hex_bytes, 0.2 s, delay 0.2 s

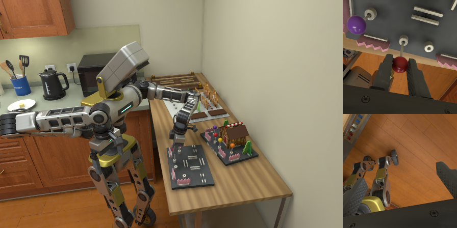R -251 612 698, 0 100 0, -49 0 -87, 110. L -10 812 1004, -23 97 3, 10 6 -99, 23. Base. Camera 914, -2 51 86, 100 3 0

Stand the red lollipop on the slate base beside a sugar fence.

800800800800800800000815804862800800800D2C800800800
